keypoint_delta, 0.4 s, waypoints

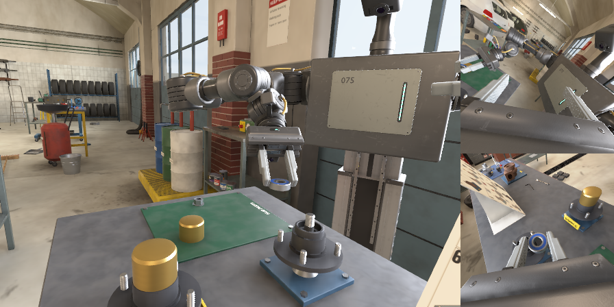R 96 147 468, 3 57 -82, -100 0 -4, 39. L 386 -43 478, -60 7 80, 73 -38 58, 110. Base. Camera 314, 1 21 98, 100 -3 0

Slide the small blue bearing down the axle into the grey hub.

R546525468495500501518500499 L500500500 B500500500
